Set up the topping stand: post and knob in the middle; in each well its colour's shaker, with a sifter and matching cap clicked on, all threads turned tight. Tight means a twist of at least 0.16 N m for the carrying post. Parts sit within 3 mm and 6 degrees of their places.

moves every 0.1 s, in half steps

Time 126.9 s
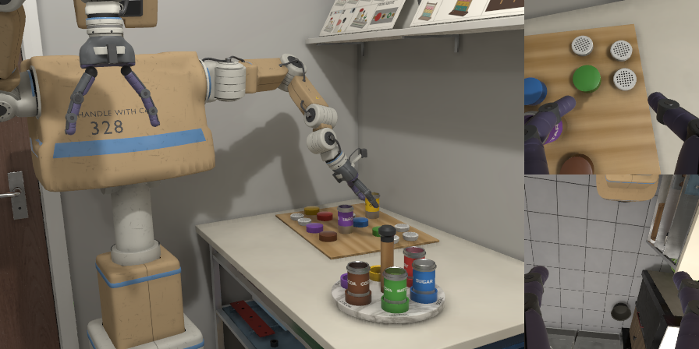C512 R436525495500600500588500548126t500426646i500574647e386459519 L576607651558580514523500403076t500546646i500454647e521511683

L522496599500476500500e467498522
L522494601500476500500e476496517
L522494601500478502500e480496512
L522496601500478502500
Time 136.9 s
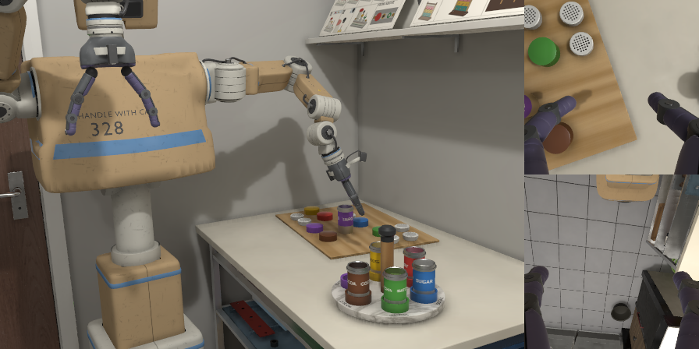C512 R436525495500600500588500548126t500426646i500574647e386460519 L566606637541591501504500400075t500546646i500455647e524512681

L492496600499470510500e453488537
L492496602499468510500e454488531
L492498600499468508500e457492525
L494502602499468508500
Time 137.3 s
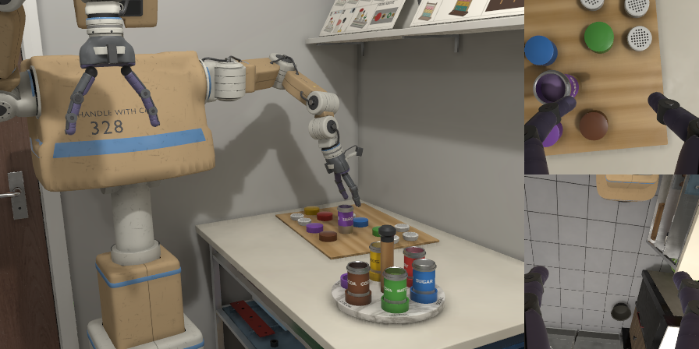C512 R436525495500600500588500548126t500426646i500574647e386459519 L565606658534594509527500404075t500546646i500455647e513510688

L492504598497470508500
L494510580499478506500
L495514556500486504500
L497510528
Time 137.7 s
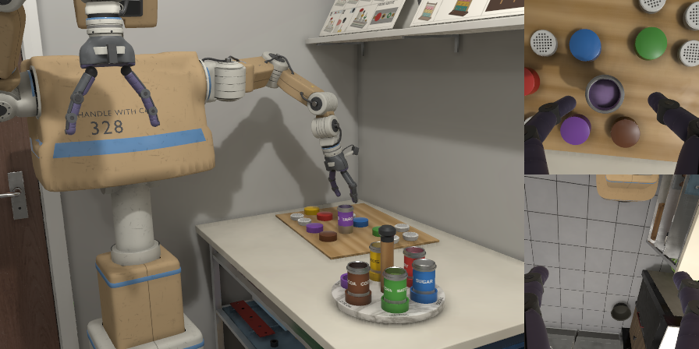C512 R436525495500600500588500548126t500426646i500574647e386460519 L564609676527595513543500410075t500546646i500455647e508509690

L497502508500498500500
L496496502
hold
L496500502t500496500i500505500
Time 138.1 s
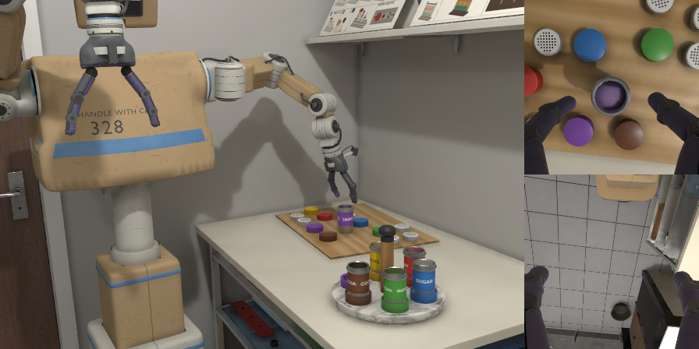C512 R436525495500600500588500548126t500426646i500574647e386460519 L563610677526596513544500410075t500546646i500455647e507509690

L498516502e506516499
L498534502i500505500e508526497
L498542500t500496500i500505500e511530495
L498542500t500496500i500505500e510530497
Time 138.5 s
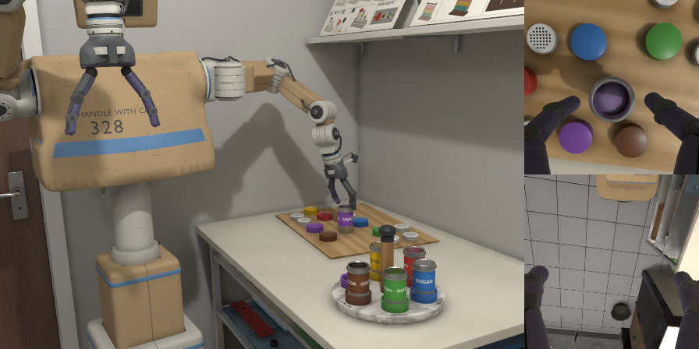C512 R436525495500600500588500548126t500426646i500574647e386460518 L564617677526596513544500410066t500542646i500460647e509514690

L498532502t500496500i500505500
L496522502t500495500i500505500
Lt500495500i500505500
L496500500t500495500i500505500
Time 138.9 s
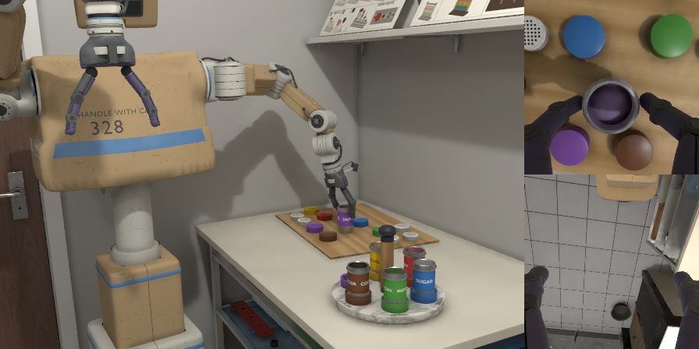C512 R436525495500600500588500548126t500426646i500574647e386460519 L564623677526596513544500410056t500537646i500465647e510517689

Lt500495500i500505500
Lt500494500i500505500
Lt500494500i500505500
Lt500494500i500501500
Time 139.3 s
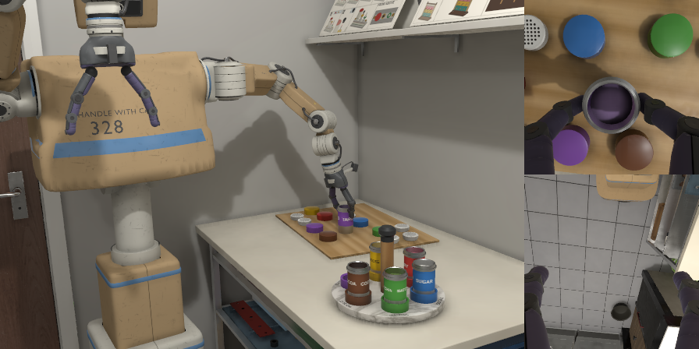C512 R436525495500600500588500548126t500426646i500574647e386460519 L563623677526596513544500410044t500530647i500469647e510517689

Lt500496499i500506499
Lt500492497i500514496
L498494502t500488496i500522494
L498476500t500487496i500522494
L495456495500504500500t500486496i500521494
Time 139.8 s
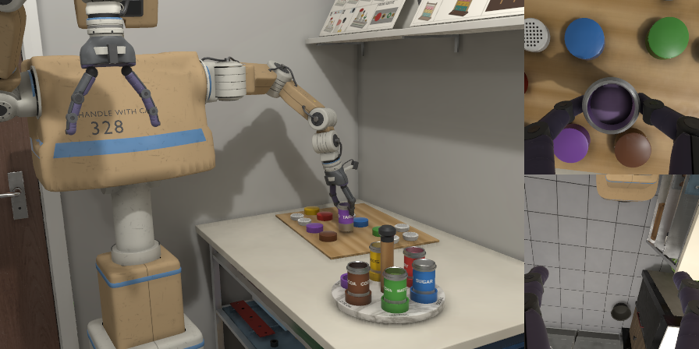C512 R436525495500600500588500548126t500426646i500574647e386460519 L564620677527596513544500410042t500529646i500471646e510516689

L479444475500514500500
L464438451500520500500e477466509
L456458432500524500500e487482505
L452482418500526500500e506496497
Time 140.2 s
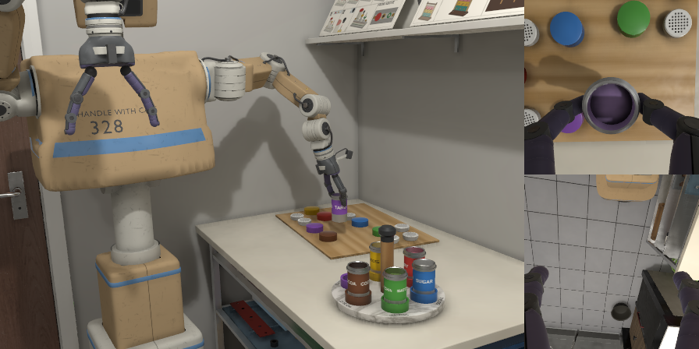C512 R435525495500600500588500548126t500426646i500574647e386459518 L556610665529595509529501404042t500529646i500471646e506509691

L461494409498524500500
L472496402498524500500
L480496399500526502500
L486496400500526502500
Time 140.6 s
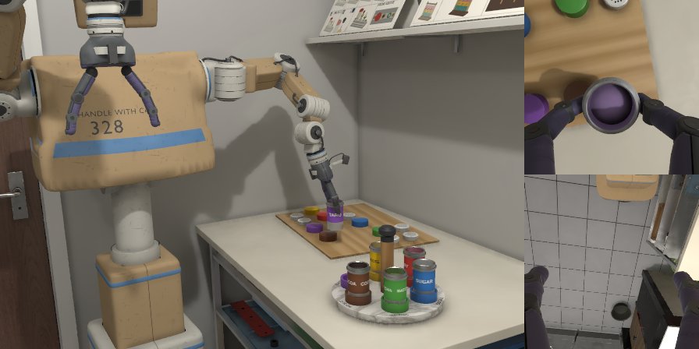C512 R436525495500600500588500548126t500426646i500574647e386460519 L551610643530595503510500401042t500529646i500471646e516510686

L490494400500524500500e578518441
L492494398498524500500e578520435
L498494399498526500500e578516425
Re504498500 L498496401500524502500e571518414
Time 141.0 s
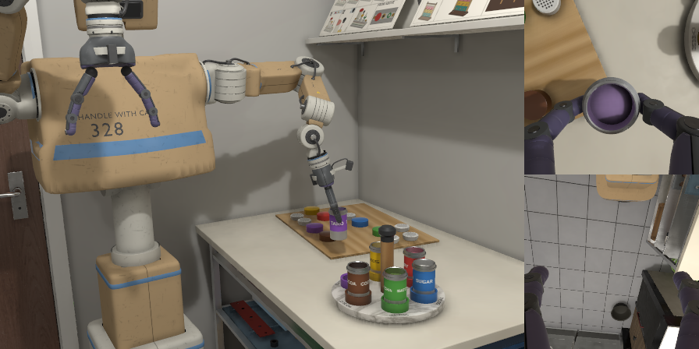C512 R436525495500600500588500548126t500426646i500574647e386460520 L550610621529596497491500400042t500529646i500471646e533514671

L498496399500524502500
L500492399500526498500
L496494401500526500500
L498494397500524500500
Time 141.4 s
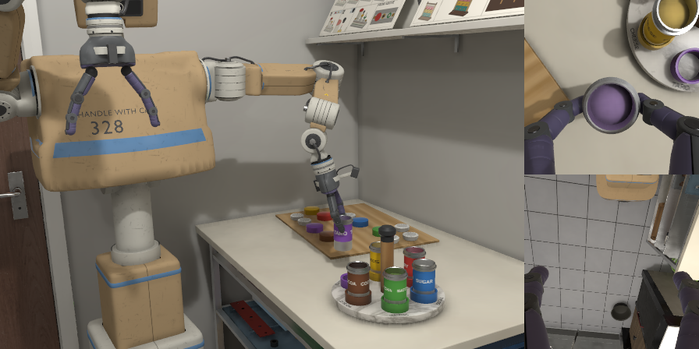C512 R436525495500600500588500548126t500426646i500574647e385459518 L550609598528596492473500404042t500529646i500471646e545517651

L498496397498524500500
L498496399498526500500
L500498403500524500500
L499502405500524498500
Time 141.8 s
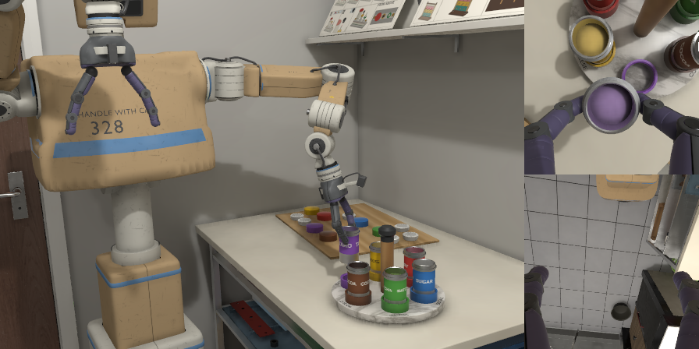C512 R436525495500600500588500548126t500426646i500574647e385459519 L551610576526596487456500410042t500529646i500471646e550518631

L498508421498520498500e503502430
L497512445498512500500e498504449
L497508471498506500500
hold
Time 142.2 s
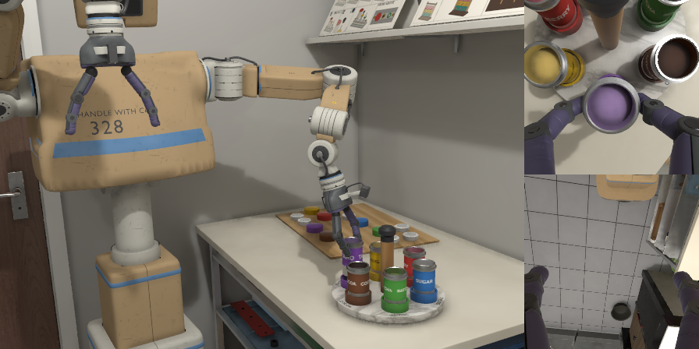C512 R436525495500600500588500548126t500426646i500574647e385459519 L551612566525596485448500414042t500529646i500471646e550519620

hold
hold
hold
L498500500
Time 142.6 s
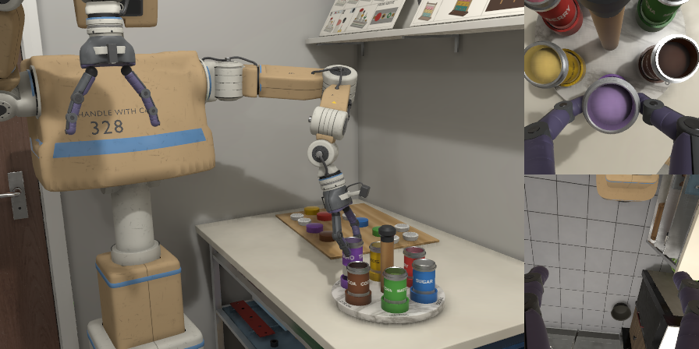C512 R436525495500600500588500548126t500426646i500574647e385459519 L551612566525595484448500414042t500529646i500471646e551520620

L498504502
L498508502
L498508504
L496506502
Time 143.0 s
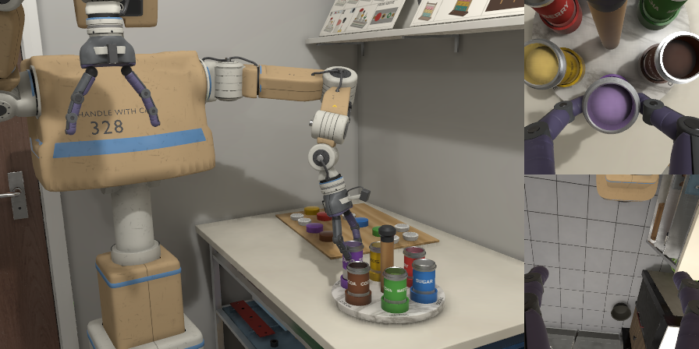C512 R436525495500600500588500548126t500426646i500574647e385459519 L551615566525596485448500414042t500529646i500471646e550521620

L496506500
L498508500
L498508502
L498506502
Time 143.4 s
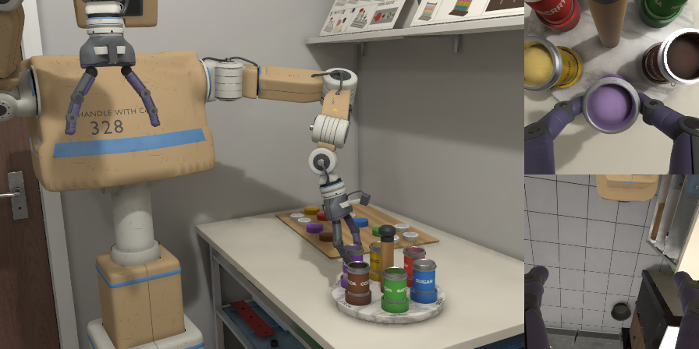C512 R436525495500600500588500548126t500426646i500574647e385459519 L551617566525596485448500414042t500529646i500471646e550522620

L496506502
L496506502
L498506502
L498504500
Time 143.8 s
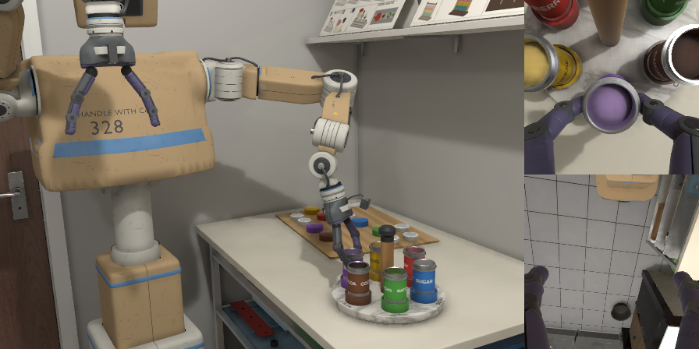C512 R436525495500600500588500548126t500426646i500574647e385459519 L551620566525595484448500414042t500529646i500471646e550523620

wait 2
L496496502t500488497i500519495
Lt500494499i500509498
L498494502t500501500i500499500
L498488502t500503500i500497500
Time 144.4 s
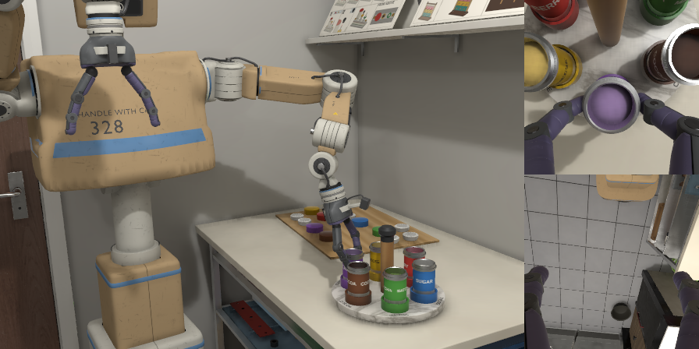C512 R436525495500600500588500548126t500426646i500574647e385459519 L551619566525595484448500414044t500531646i500470647e550523619

L498470502t500504500i500496500
L496452503t500512500i500488500
L493450525500498500500t500512500
L489458553500492500500
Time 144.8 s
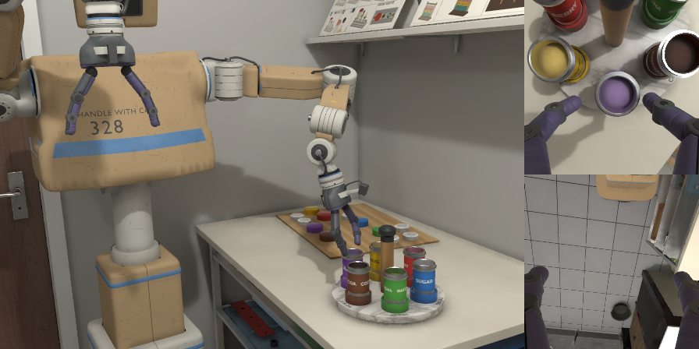C512 R436525495500600500588500548126t500426646i500574647e385459519 L550611570526595484449499414066t500542646i500459647e551520623

L487474575500480498500t500502500i500497500
L485490589500470498500
L485500593502464498500
L482504597502462498500
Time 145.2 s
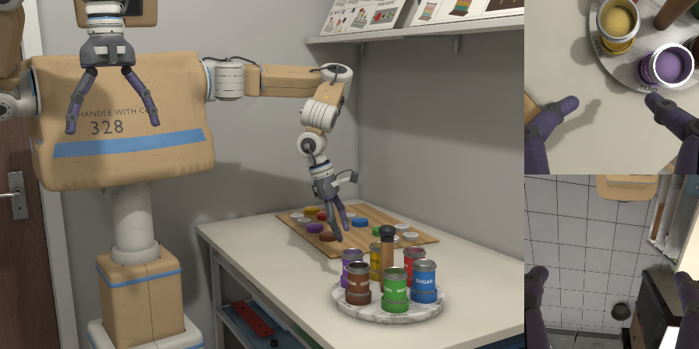C512 R436525495500600500588500548126t500426646i500574647e385459519 L548609589530595491471500404069t500543646i500458647e550518636

L482508595500462498500
L482508595500462498500
L485508593500462498500
L484508595502462498500
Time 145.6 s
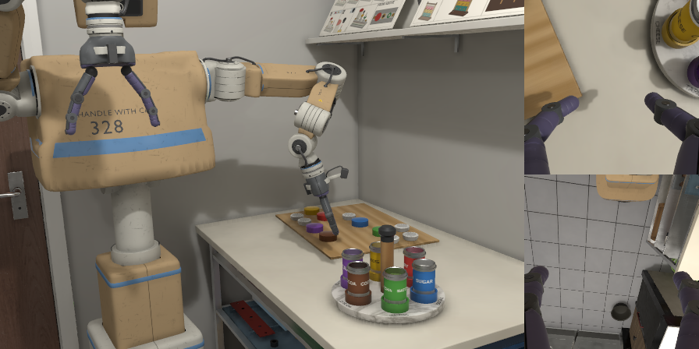C512 R436525495500600500588500548126t500426646i500574647e385459518 L545612610532595499499500400069t500543646i500458647e547518648

L484508595502464500500
L485508593500464500500
L484508595500462498500e463486570
L484508595500462498500e457486571
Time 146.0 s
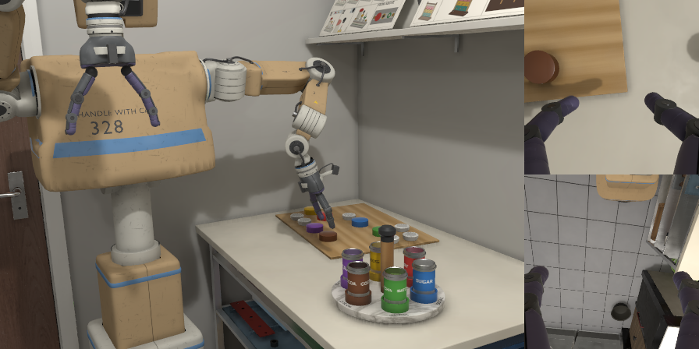C512 R436525495500600500588500548126t500426646i500574647e385459519 L542614631532594509527500404069t500543646i500458647e540515663

Re506502503 L483508593500464498500e452484567
L484508595502464498500e446482566
L484508595500462498500
L485508593500462498500
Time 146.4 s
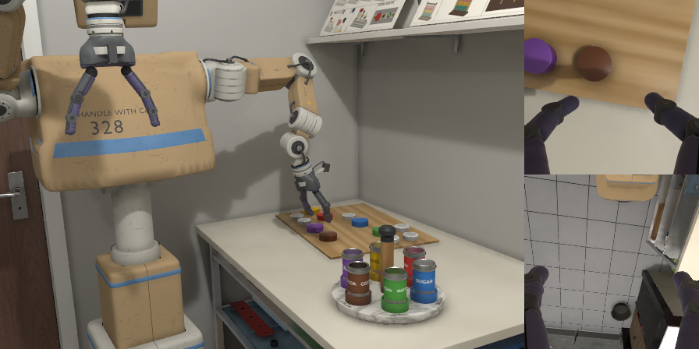C512 R436525495500600500588500548126t500426646i500574647e386459519 L539617652529594518553500415069t500543646i500458647e528511677

L484508595500462500500
L484508595502464500500e438486543
L487506593502464498500
L486508595500462498500
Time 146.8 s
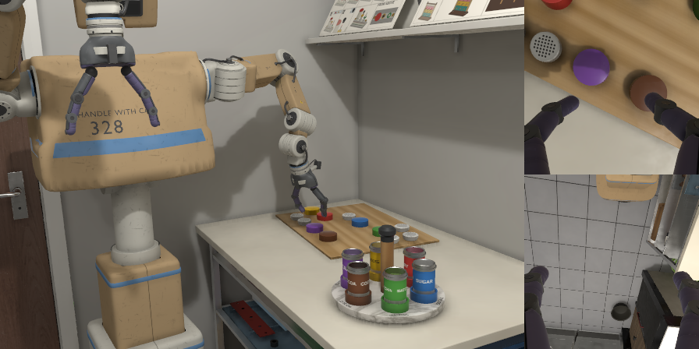C512 R436525495500600500588500548126t500426646i500574647e386459519 L537619672523593527575500434069t500543646i500458647e515508687

L485508593500464498500e457494523
L484510595502464498500e459498519
L484512595502462498500e468502514
L487516589502464498500e474510511
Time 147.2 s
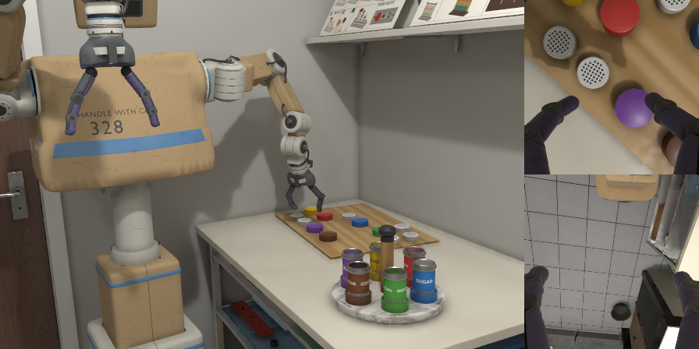C512 R436525495500600500588500548126t500426646i500574647e386460519 L534622693516593533590500457069t500543646i500458647e506507691

L489520571502474500500
L492520549500482500500
L495510524
L495502507
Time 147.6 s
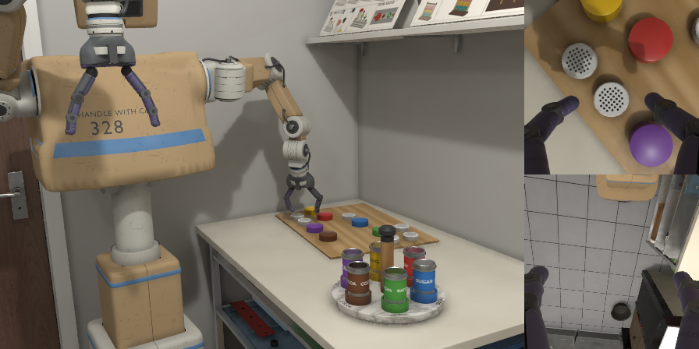C512 R436525495500600500588500548126t500426646i500574647e386460519 L533626702512593535595500468069t500543646i500458647e504510692

hold
hold
L498512500t500495500i500505500
L500528498
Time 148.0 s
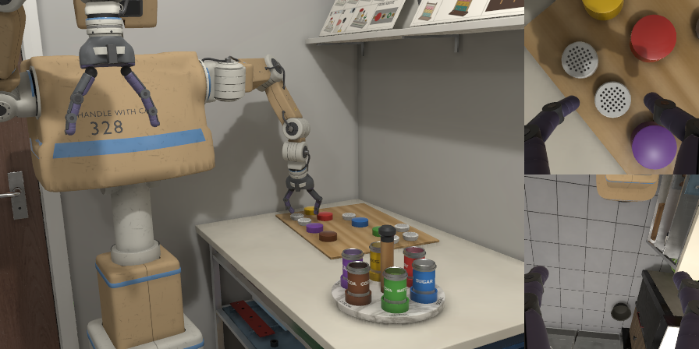C512 R435525495500600500588500548126t500426646i500574647e386460519 L532628702512593535595500468064t500540646i500460647e504511692

L502532498t500495500i500505500e487544505
L498530500t500495500i500505500e465554510
L496524500t500495500i500505500e465548508
L496516500t500495500i500505500e480536502
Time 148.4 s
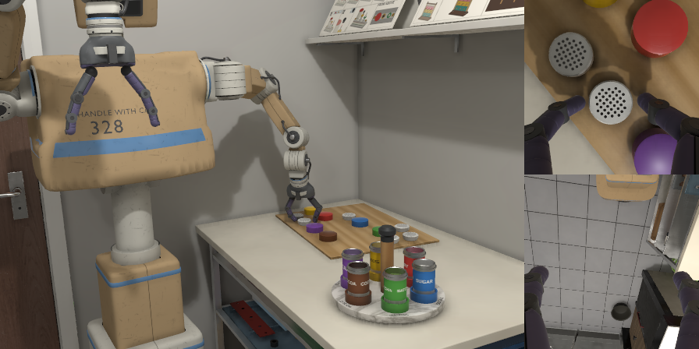C512 R435525495500600500588500548126t500426646i500574647e386459518 L533635702512593535595500468053t500534646i500465647e499521693

L498508500t500495500i500505500e488522501
Lt500495500i500505500e498506500
Lt500494500i500505500
Lt500494500i500505500
Lt500497499i500505499
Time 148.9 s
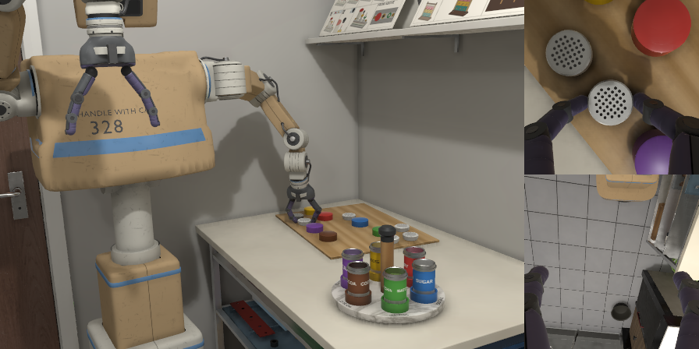C512 R436525495500600500588500548126t500426646i500574647e386459519 L533636702512593535595500468043t500529647i500469647e497523693

Lt500493498i500512497
Lt500489496i500519494
Lt500488496i500519494
L498498500t500487496i500519495
hold
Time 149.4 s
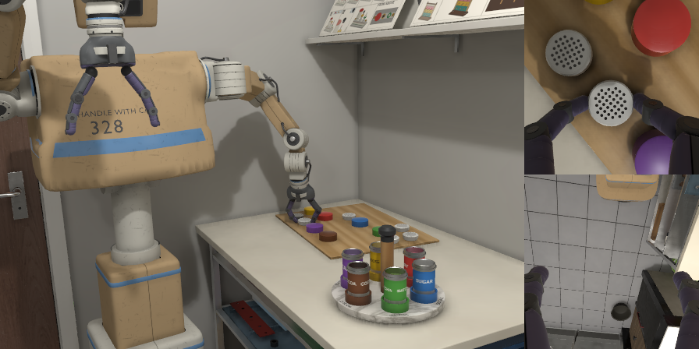C512 R436525495500600500588500548126t500426646i500574647e386459519 L533636702512593535595500468041t500528646i500471646e497523693

hold
L498478500
L501458494500504500500
L510444469500512500500
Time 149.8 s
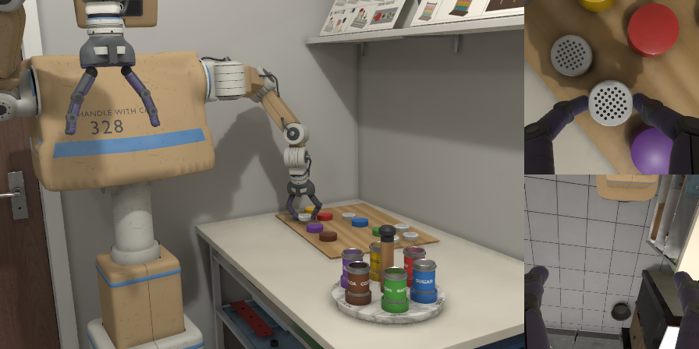C512 R436525495500600500588500548126t500426646i500574647e386459518 L533632701512593535594500466041t500528646i500471646e498520694

L523440440500522500500e518464498
L532450419500526500500
L537464412500526500500
L537476410500526500500e565500476
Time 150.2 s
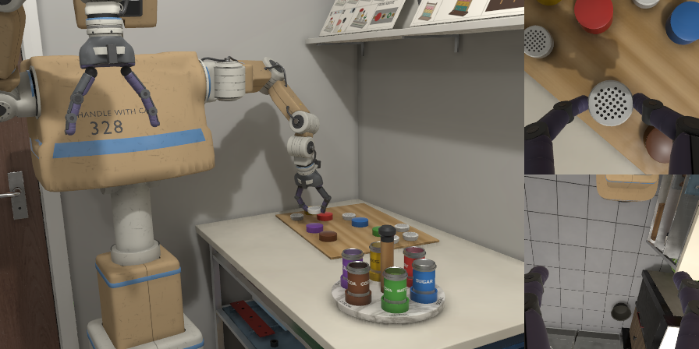C512 R436525495500600500588500548126t500426646i500574647e386460519 L541621683520593532586500448041t500528646i500471646e505513692

Re502500500 L538480406500526500500e571510466
L538482406500526500500e572510458
Re500496498 L540482406500526500500e577510451
L538484406500524500500e575510445
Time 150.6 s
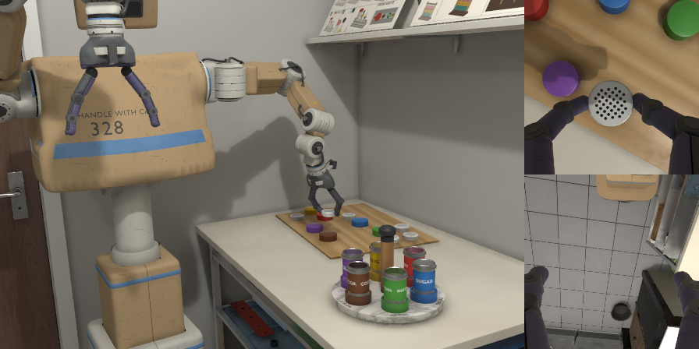C512 R436525495500600500588500548126t500426646i500574647e386460519 L550617662526593527574500432041t500528646i500471646e520515684

L538484406500524500500e572510440
L537484408500526500500
L539482410500526500500
L537482408500526500500
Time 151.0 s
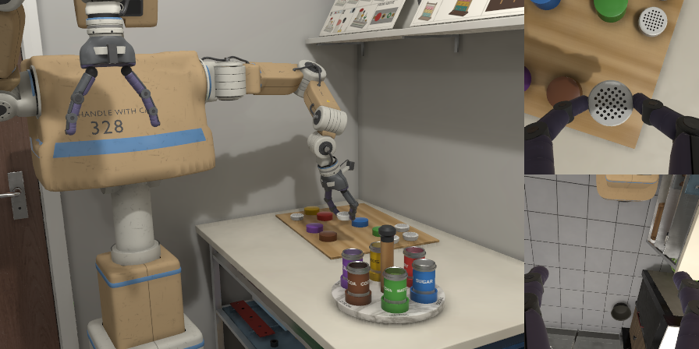C512 R436525495500600500588500548126t500426646i500574647e385459518 L559614641530593522559500419041t500528646i500471646e534516670

L538484406500526500500
L537484408500526500500
L537482408500524500500
L537482408500524500500
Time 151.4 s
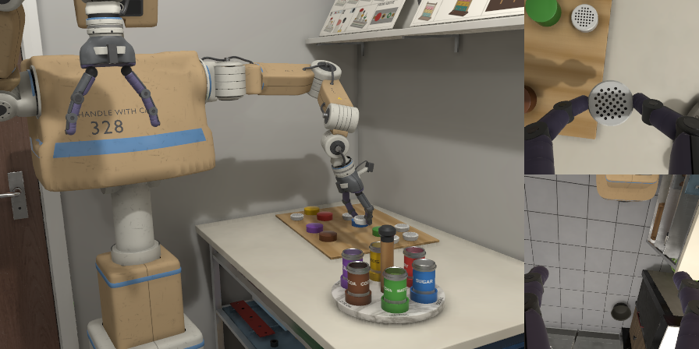C512 R436525495500600500588500548126t500426646i500574647e385459518 L568611620533593516543500410041t500528646i500471646e544517655

L537482408500526498500
L537482408498526498500
L537482408498526500500
L540482406500526500500
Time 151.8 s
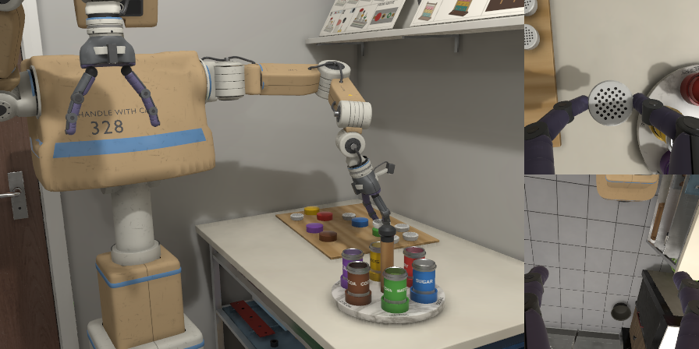C512 R436525495500600500588500548126t500426646i500574647e385459519 L577609599536593509524500403041t500528646i500471646e549516641

L538482406500526498500
L536482406498526498500
L534480403498526500500
L529480407498526500500e501490426
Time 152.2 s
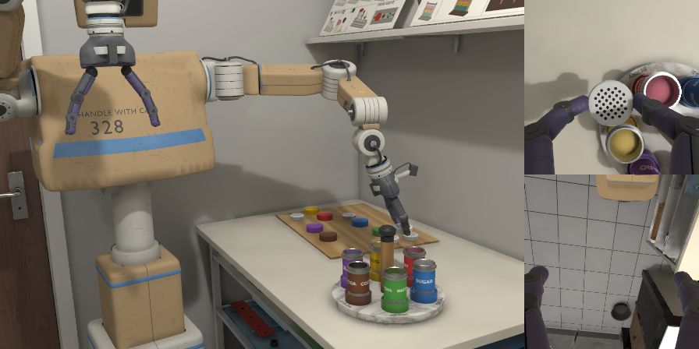C512 R436525495500600500588500548126t500426646i500574647e385459519 L585606578536593502505500400041t500528646i500471646e551516626

L524480402498526498500
L516482401498526498500
L506486402500526498500
L496494401500526498500
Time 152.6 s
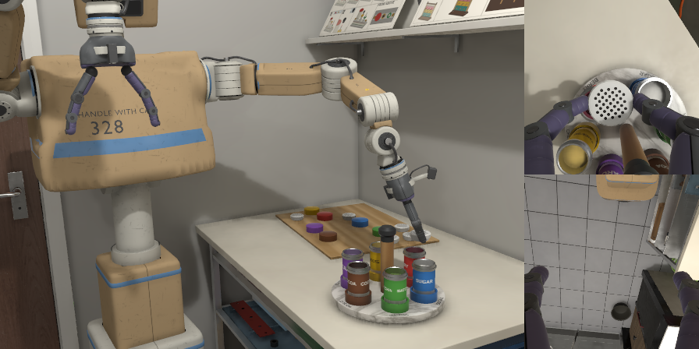C512 R436525495500600500588500548126t500426646i500574647e385459519 L589603556537593495485501401041t500528646i500471646e549514608

L489506410498524498500
L490524436498520498500
L492536469498514500500
L495524489
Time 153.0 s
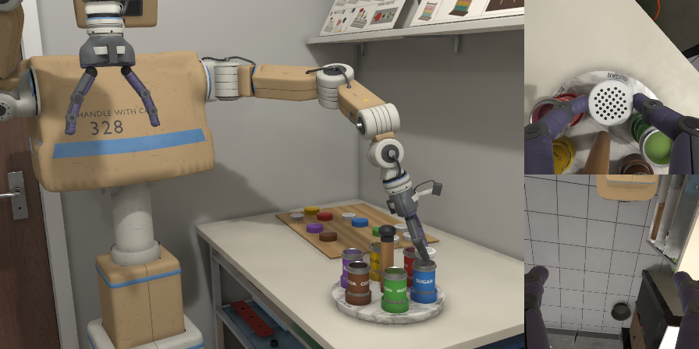C512 R436525495500600500588500548126t500426646i500574647e385459519 L587609544535593490472500404041t500528646i500471646e545518597

hold
hold
L496496503
hold
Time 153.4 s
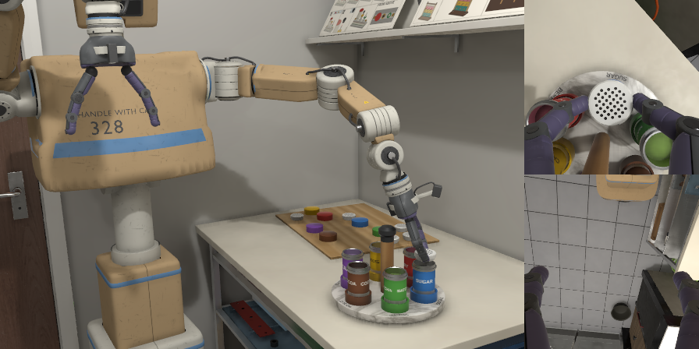C512 R436525495500600500588500548126t500426646i500574647e385459519 L587609544536593489472500404041t500528646i500471646e545519597

L496502502
L494506503
L494506503
L496506503
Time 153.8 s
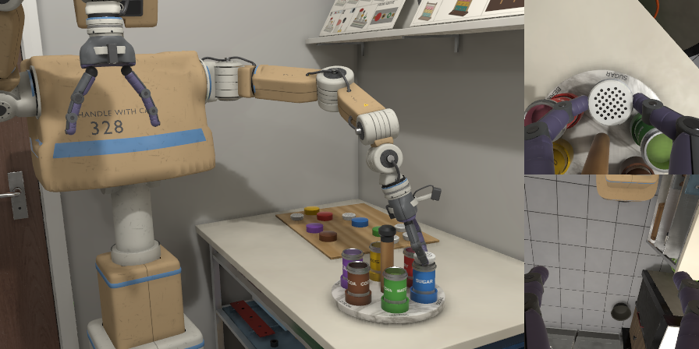C512 R436525495500600500588500548126t500426646i500574647e385459519 L587611544536593489472500404041t500528646i500471646e545520596

L496508502
L496508502
L498506502
L498502502
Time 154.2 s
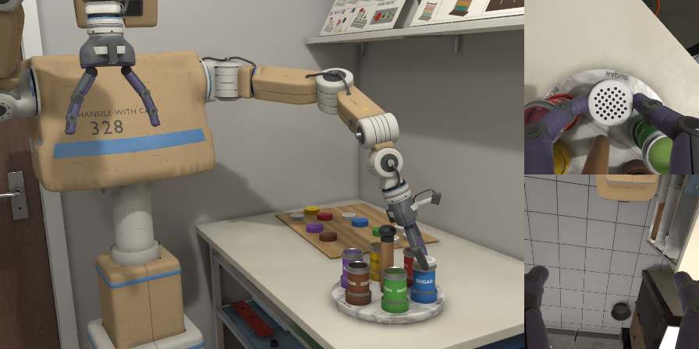C512 R436525495500600500588500548126t500426646i500574647e385459519 L587613544536593489472500404041t500528646i500471646e545521596

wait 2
Lt500492498i500511498
L496496502t500499500i500502500
L496494503t500502500i500498500
L498490504t500504500i500497500
